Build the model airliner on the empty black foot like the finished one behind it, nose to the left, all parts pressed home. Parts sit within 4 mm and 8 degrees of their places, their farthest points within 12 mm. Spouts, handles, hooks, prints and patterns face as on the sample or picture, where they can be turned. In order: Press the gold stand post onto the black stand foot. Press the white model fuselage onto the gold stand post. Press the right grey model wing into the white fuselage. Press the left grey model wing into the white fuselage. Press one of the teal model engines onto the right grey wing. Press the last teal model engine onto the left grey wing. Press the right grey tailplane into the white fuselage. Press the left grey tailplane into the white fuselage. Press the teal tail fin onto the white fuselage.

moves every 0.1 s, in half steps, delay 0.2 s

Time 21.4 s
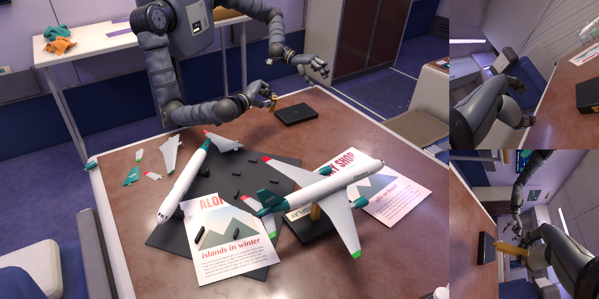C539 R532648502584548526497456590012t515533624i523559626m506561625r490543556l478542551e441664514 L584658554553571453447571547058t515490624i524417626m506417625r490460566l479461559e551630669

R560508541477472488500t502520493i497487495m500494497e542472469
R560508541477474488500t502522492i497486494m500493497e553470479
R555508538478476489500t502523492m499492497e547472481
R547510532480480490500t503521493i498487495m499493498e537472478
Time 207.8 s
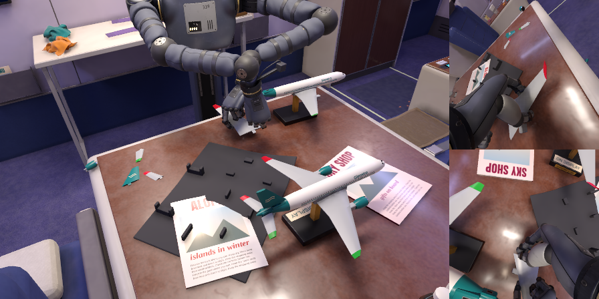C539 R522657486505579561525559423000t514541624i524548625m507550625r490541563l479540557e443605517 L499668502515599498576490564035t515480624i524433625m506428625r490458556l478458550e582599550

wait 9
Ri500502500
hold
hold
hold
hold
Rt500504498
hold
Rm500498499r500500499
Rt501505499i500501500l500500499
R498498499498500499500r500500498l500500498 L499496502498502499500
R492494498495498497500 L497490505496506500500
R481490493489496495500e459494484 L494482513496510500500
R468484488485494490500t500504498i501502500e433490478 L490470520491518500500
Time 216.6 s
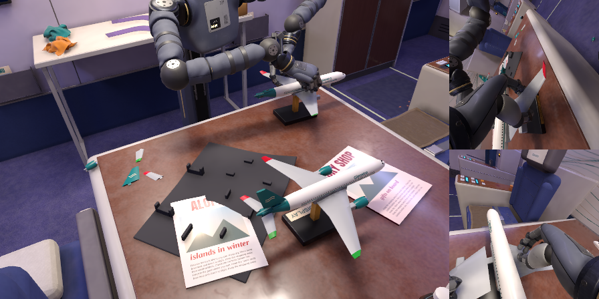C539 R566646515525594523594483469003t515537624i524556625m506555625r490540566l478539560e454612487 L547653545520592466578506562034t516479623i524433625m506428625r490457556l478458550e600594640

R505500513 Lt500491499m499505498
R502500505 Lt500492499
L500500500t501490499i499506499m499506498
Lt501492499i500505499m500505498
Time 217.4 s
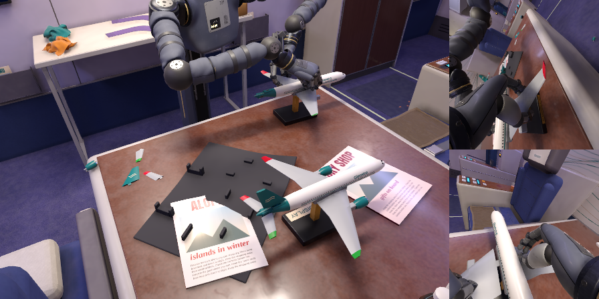C539 R568646518525594523594483469003t515538624i524556625m506555625r490540566l478539560e457613488 L547653544520592466578506562033t515479624i524433625m506428624r490457556l478458550e600594639

R499500502t501500500 L503500495t501484497i499508499m499509498
R498500504 L504498493500502500500i499508499
R497500505 L504498493500506500500
R496500509 L504498496497508501500i499509498e498490495
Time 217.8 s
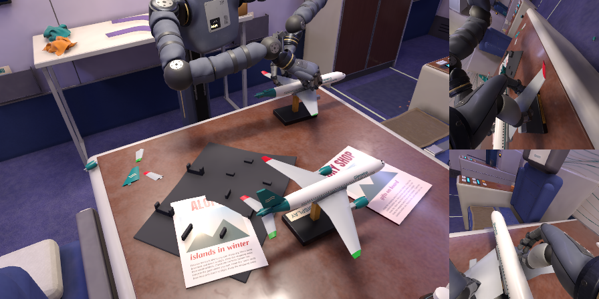C539 R567646518525594523594483469003t514538624i524556625m506555625r490540566l478539560e457613488 L547653543520592466578506562031t515477623i524434625m506429625r490457556l478458550e600594639

R496500509t502498501 L505498494497508501500t500483496i499510497m500509497
R496500509 L508498493498508499500t499480496i498511497m500509497
Rt504495502 L508498493498510499500t499477494i498512496m500510496
Rt505493502 L508500493498510499500i498512497
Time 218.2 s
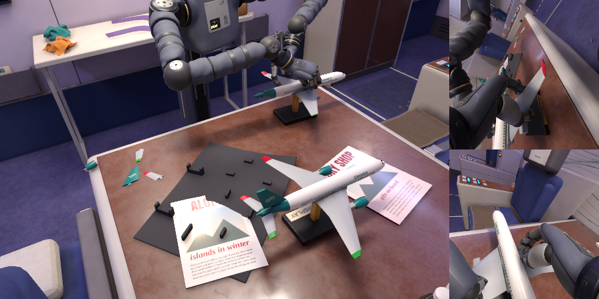C539 R567646519525594523594483469000t512542623i524556625m506555625r490540566l478539560e456613488 L548653543517592465582507557031t518478623i524434625m506430624r490457556l478458550e600592638

Rt506492503 L509498491498510499500t496479495
Rt507491503 L509498491498510499500
Rt507490503 L510498489498508499500
Rt508489503 L509498491500506500500t493480495i498514496
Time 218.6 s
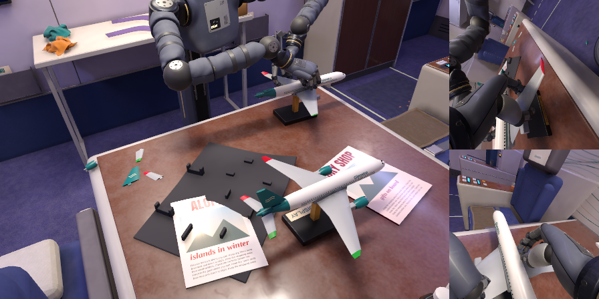C539 R567646519525594523593483469000t512543623i524556625m506556625r490540566l478539560e456613488 L548654542515592463585507552029t521476623i524433625m506431624r490457556l478458550e600592638

Rt508488503 L509498491
Rt509487503 Lt491480495
Rt509487503
Rt510486503
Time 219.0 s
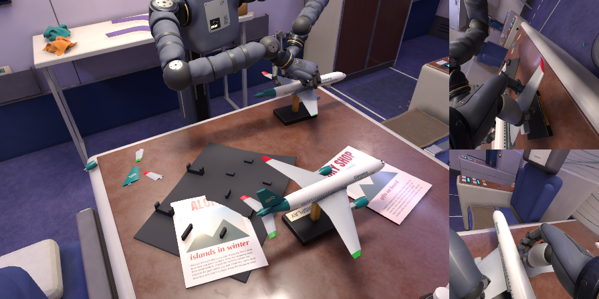C539 R567646519525594522593482469000t513542623i524556625m506556625r490540566l478539560e456613488 L548654542513592463587507549029t521475623i523433625m506431624r490457556l478458550e600592638

Rt510485503 Lt489480495m500509498
hold
R498502508t510484503
R499502506502500501500t510484504 L506498492t488480494m499508497
R500502504t511484504 L505498494
R499500502t510484504 L502498496
R499500502500500500500 L500498500
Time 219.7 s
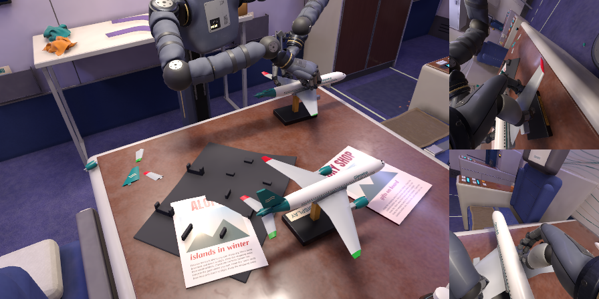C539 R567645519525594522593482469001t514540623i524556625m506556625r490540566l478539560e456613488 L548654542513592463587507549029t520476623i523433625m507432624r490457556l478458550e600592638

L499498502500502500500
Rt507487502 L499498502t489480494
Rt506488502 L497498501
Rt505488502
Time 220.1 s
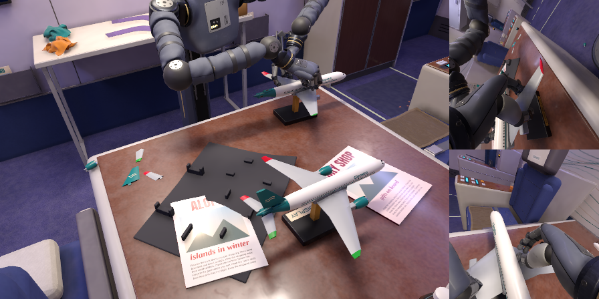C539 R567645518526594522593482469005t518536625i524556625m506556625r490540566l478539560e456613488 L548654543513592463586508550028t518476623i523433625m506432624r490457556l478458550e600592638

Rt505489502
Rt504489502
Rt504490501
Rt503490501e502526510
Re503556521
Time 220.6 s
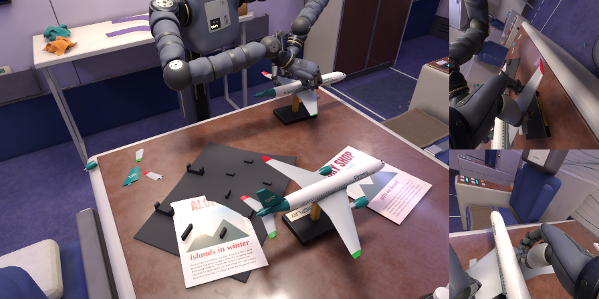C539 R567645518526594522593482469005t517536625i524556625m506556625r490540566l478539560e456613488 L548654543513592463586508550028t516476623i523433625m506432624r490457556l478458550e600592639

Rt503491502e505574531 L498496499
Re509574536
Re513572542
Rt504492502e514570547 Lt491480494i500513497m500506498
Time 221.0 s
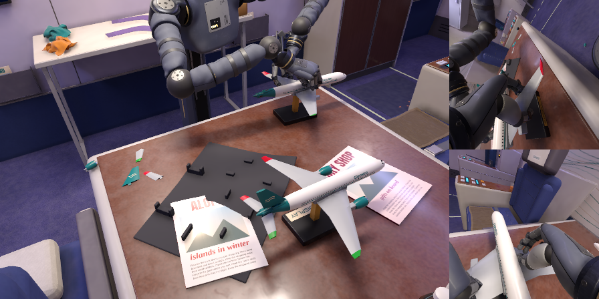C539 R567645518525594522593482469005t516536624i524556625m506556625r490540566l478539560e456622491 L548654543513592463586508550028t515476623i523434625m506432624r490457556l478458550e600592639

Rt504492502e519570552
Re523568558
Rt504493502e527562563
R499502506e529558568
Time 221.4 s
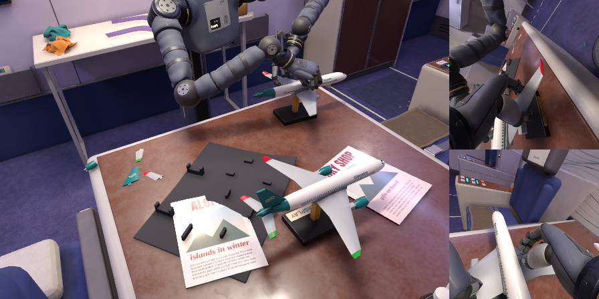C539 R567645518526594522593482469004t515536625i524556625m506556625r490540566l478539560e459636501 L548654543513592463586508550028t515476623i523433625m506432624r490457556l478458550e600592639

Re529548563
hold
Rt505494501
hold
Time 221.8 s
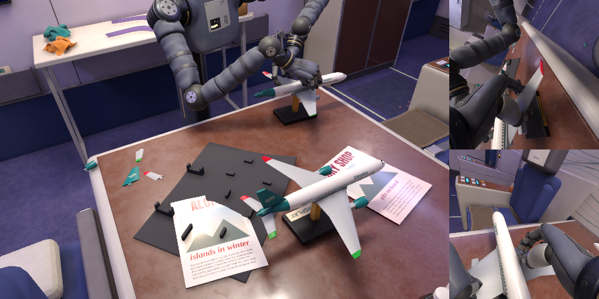C539 R567645518526594522593482469005t514536625i524556625m506556625r490540566l478539560e465648513 L548654543513592463586508550028t515476623i523434625m506432624r490457556l478458550e600592639

Rt505495501
hold
R497500505t505487501i500508500m500508500 Lt495489498i500507499m500504499
R499496502t505476500i500515500m500517500 Lt499499500i500501500m500501500
R499488497t505470499i500517500m500518500 Lt500501500i500499500m500499500
R493478492t504469499i500512500 Lt499501500i500498500m500497500
R478474487t504474499 L497496501t498501500i500497500m500496500
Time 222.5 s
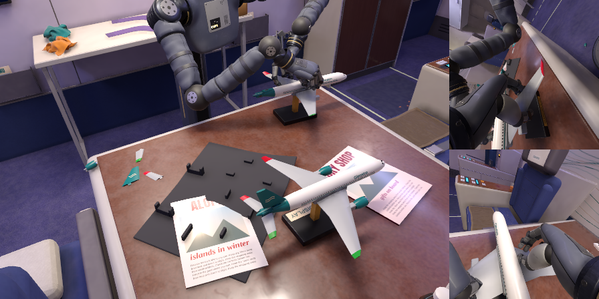C539 R567645517525594522593482469015t515533624i524563625m506563625r490540566l478539560e466648514 L548654543513592463586508550031t515478624i524433625m506432624r490457556l478458550e600592639

R457476479t505480499 L497494501t498505500i500490500m500491500r500501502l500501501
R434486472t503486500 L496492503t498514500i500484500m500485500r500503503l500501503
R411496463t500495500e431512486 L498490504t498516500i500487500m500488501r500503505l501502506
R401498457t498511501 L499486506t499510500r500501506l500501504
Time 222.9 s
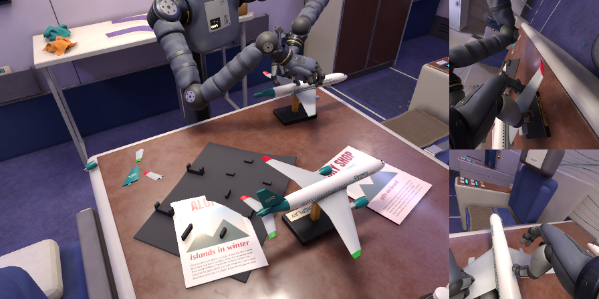C539 R563639514525594522593482469054t518506623i524575625m506575625r490540566l478539560e464646511 L548654543513592463587508549039t516481624i524428625m506427624r490457556l478458551e600592639

R397500456t497516501 L497480510t500501500r500500505
R396502457t498515501 L495474511t501497500i500499500l500500502e501482507
R395504459501502503500t498508500 L495470511r500500502e502480510
R394506461501504503500 L496472513r500500502e499484511
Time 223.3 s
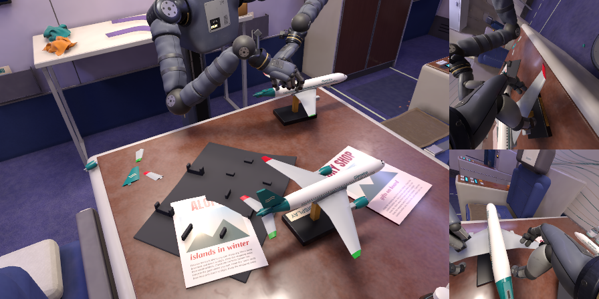C539 R543639505526594522593482469050t517510624i524575625m506575625r490540566l478539560e447649508 L547651544513592463587508549065t514495624i524415625m506415625r490460563l478460556e600591640

R394508465499504502500 L496474512l500500502e502486514
R394512470498506504500 L497480510e500488509
R394514474498508504500 L497484505
R393520476500508504500e405496538 L498492504l501501501
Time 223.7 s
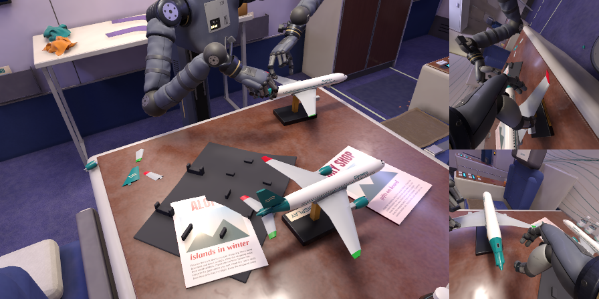C539 R521640497525594521593483466042t515518624i524575625m506575625r490540566l478539560e425648508 L546645547513592463587507549063t515492624i524415625m506415625r490460566l478460558e600587642

R393518476500508504500e413494546
R394518474499508506500e419494551
R394518474497508505500e429496558
R393520476498508504500e439502564
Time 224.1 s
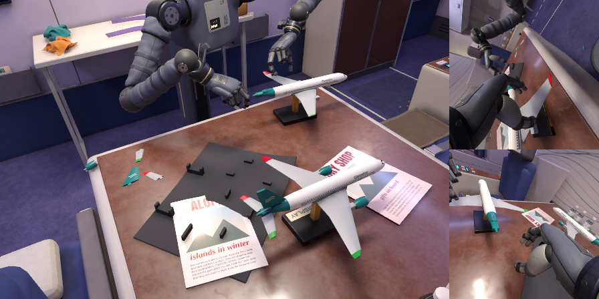C539 R498644491525595519591484461042t515518624i524575625m506575625r490540566l478539560e403647516 L546642547513592463587508549063t515492624i524415625m506415625r490460566l479461559e600586643

R392520475500508504500e450504565
R392520475499510506500
R393520474499510506500
R392522475500508504500
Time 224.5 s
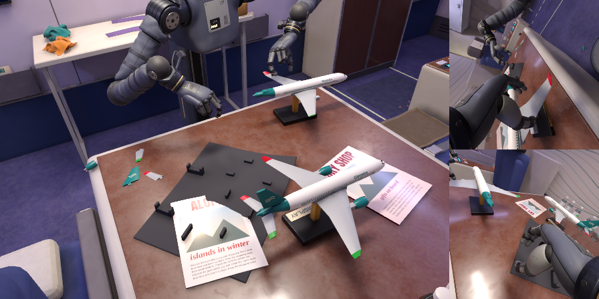C539 R475648485523596516589486456042t515518624i524575625m506575625r490540566l478539560e390647529 L546642547513592463587508549063t515492624i524415625m506415625r490460566l479461560e600586643

R392520475498508504500
R392520475498508504500
R393520474500510504500
R392522475500510504500
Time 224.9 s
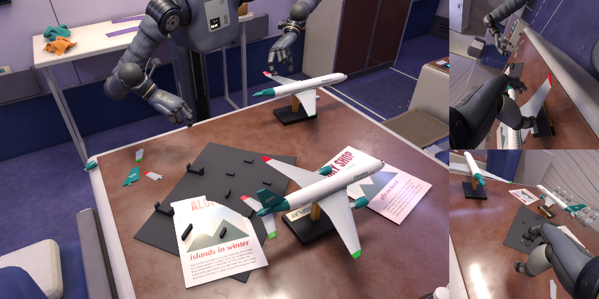C539 R452651480521597513586488450042t515518624i524575625m506575625r490540566l478539560e383647541 L546642547513592463587508549063t515492624i524415625m506415625r490460566l479461560e600586643

R393520476500508504500
R393520476499508506500
R394518474497508505500
R393518476498510504500
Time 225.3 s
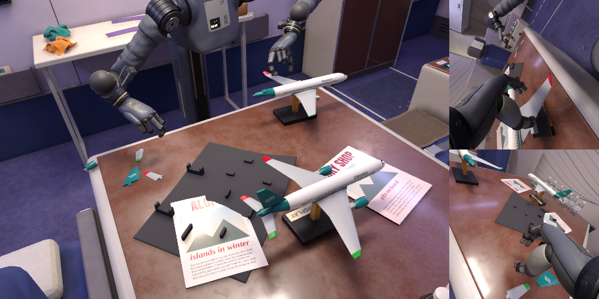C539 R429656474520597511583490445042t515518624i524575625m506575625r490540566l478539560e380646548 L546642547513592463587508549063t515492624i524415625m506415625r490460566l479461560e600586643

R392518475498510504500
R392518475497508505500
R394518474499508506500
R398518476499508506500
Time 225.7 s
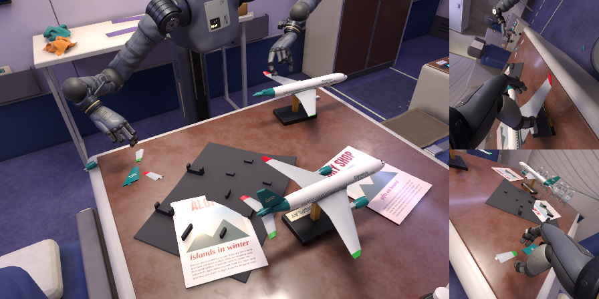C539 R406660468518598509579491439042t515518624i524575625m506575625r490540566l478539560e377643549 L546642547513592463587508549063t515492624i524415625m506415625r490460566l479461560e600586643

R406516478498508504500
R421514483498508504500
R444510488
R468504493
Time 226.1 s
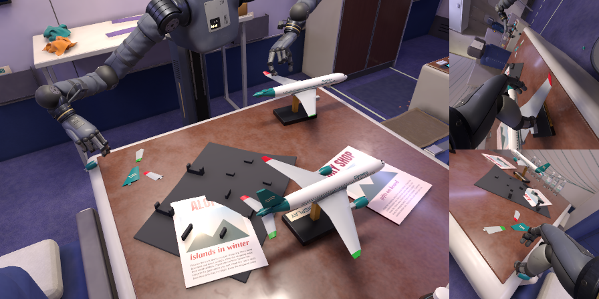C539 R384663463516598507576492435042t515518624i524575625m506575625r490540566l478539560e374638546 L546642547513592463587507549063t515492624i524415625m506415625r490460566l479461560e600586643

R488502496
hold
hold
hold
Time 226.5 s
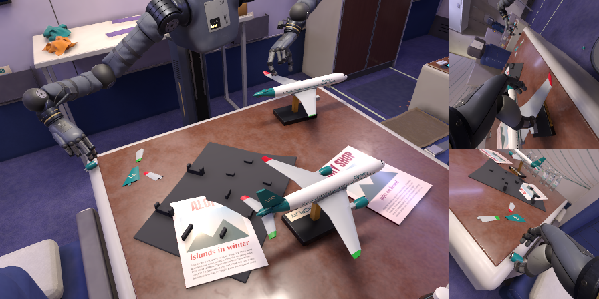C539 R375665461515599506574493433042t515518624i524575625m506575625r490540566l478539560e373636544 L546642547513592463587507549063t515492624i524415625m506415625r490460566l479461560e600586643

R500504500499502502500
R500512500
R500522500
R498530499
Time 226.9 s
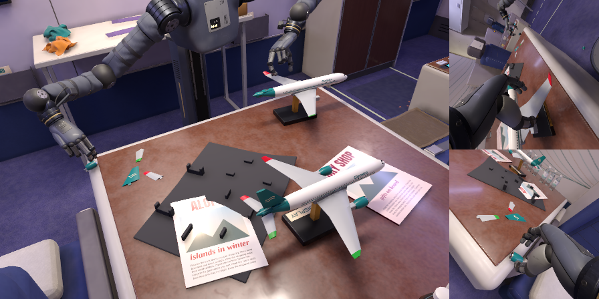C539 R375665461514599505574493433042t515518624i524575625m506575625r490540566l478539560e373636544 L546642547513592463587507549063t515492624i524415625m506415625r490460566l479461560e600586643

R498532499
R500532500
R500528500
R500522500
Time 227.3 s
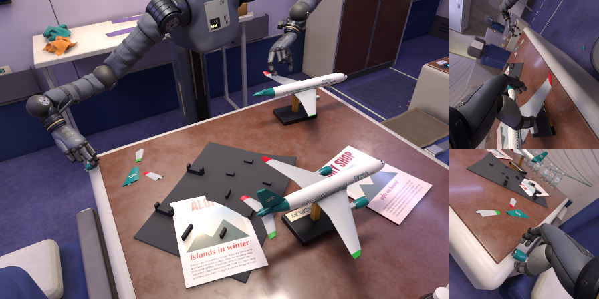C539 R375672461514599506574493433042t515518624i524575625m506575625r490540566l478539560e374638544 L546642547513592463587507549063t515492624i524415625m506415625r490460566l479461560e600586643

R500516500
R500510500
hold
hold
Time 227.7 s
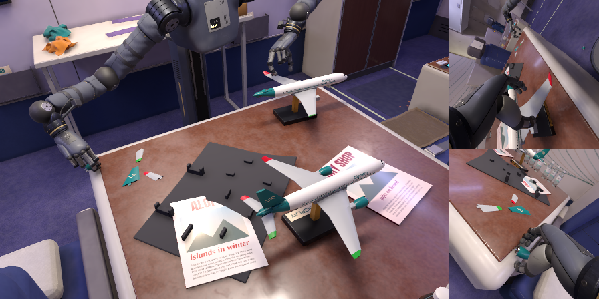C539 R375676461514599506574493433042t515518624i524575625m506575625r490540566l478539560e375639544 L546642547513592463587507549063t515492624i524415625m506415625r490460566l479461560e600586643

Rt500503500i500496500m500496500
Rt500504500i500495500
Ri500495500m500496500
Rt500504500i500495500m500496500
Rt500503500i500495500m500496500
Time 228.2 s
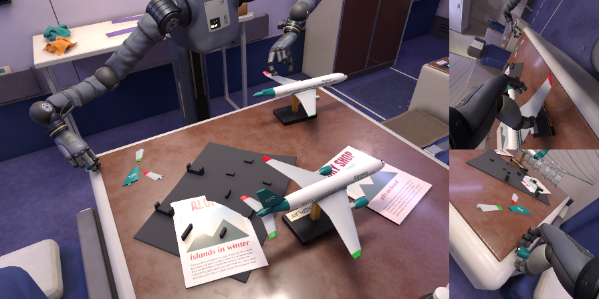C539 R375676461514599505574493433036t515521624i524571626m506572625r490540566l478539560e375639544 L546642547513592463587507549063t515492624i524415625m506415625r490460566l479461560e600586643

Rt500504500i500494500m500496500
Rt500504500i500494500m500496500
Rt500504500i500494500m500496500
Rt500504500i500494500m500496500
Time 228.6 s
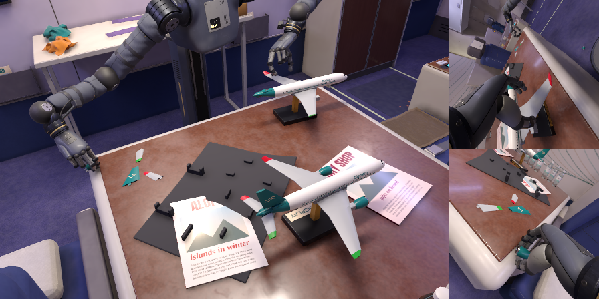C539 R375676461514599505574493433026t515525624i524565626m506567625r490540566l478539560e375639544 L546642547513592463587507549063t515492624i524415625m506415625r490460566l479461560e600586643

Rt500499500i500499499m500496500
R500502500m500498500
Rt500505499i499496499l500500499
Rt501511498i499494499m500498499r500500497l501500497
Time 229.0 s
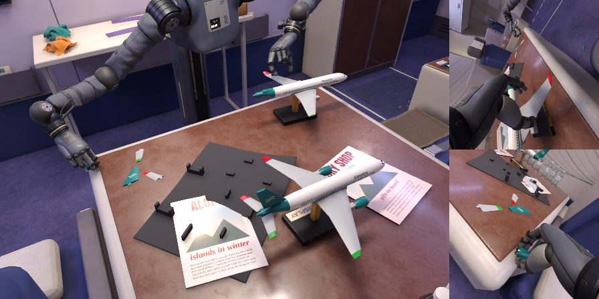C539 R375676461514599505574493433022t515525624i524562626m506563625r490540566l478539560e375639544 L546642547513592463587507549063t515492624i524415625m506415625r490460566l479461560e600586643

Ri499494499
Ri499494499m500497499r500500497l501501497
R500496500r500500497l501501497
R500490500i499494498
